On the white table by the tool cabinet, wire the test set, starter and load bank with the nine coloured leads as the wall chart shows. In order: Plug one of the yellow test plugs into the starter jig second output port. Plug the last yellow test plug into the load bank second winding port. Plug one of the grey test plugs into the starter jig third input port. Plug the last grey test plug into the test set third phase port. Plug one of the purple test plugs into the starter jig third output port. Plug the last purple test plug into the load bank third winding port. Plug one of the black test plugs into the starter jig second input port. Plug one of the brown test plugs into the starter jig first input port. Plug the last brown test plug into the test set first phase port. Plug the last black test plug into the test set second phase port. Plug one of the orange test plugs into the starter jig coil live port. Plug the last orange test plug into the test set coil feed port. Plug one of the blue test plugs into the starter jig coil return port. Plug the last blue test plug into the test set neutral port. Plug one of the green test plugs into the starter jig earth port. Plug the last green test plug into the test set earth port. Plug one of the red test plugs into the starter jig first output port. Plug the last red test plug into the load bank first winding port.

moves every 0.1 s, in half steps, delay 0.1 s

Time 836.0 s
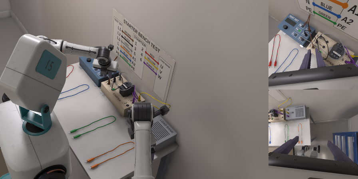C543 R532731417510596526539520410128e524703334 L493790577509590542598500478020e412721546

L508520392474520507500
L505522393476520508500
L502526394477520511500
L499530394477520511500e524504497
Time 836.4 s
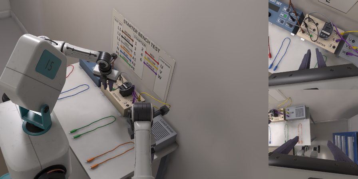C543 R532731417510596525539520410128e524703334 L494794553509597523593500463022e414722546

L498530394477520511500e527506496
L495530394476520512500e530508495
L494532396478522513500e535512493
L492534395478522513500e540516491
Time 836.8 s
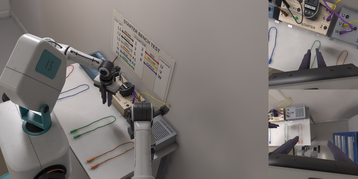C543 R532731417511596526539520410128e524703334 L494801527502600503585500448022e422724544

L492534395479520514500e544516489
L494532396479520514500e550520485
L494532396478520516500e555522481
L494532396480520517500
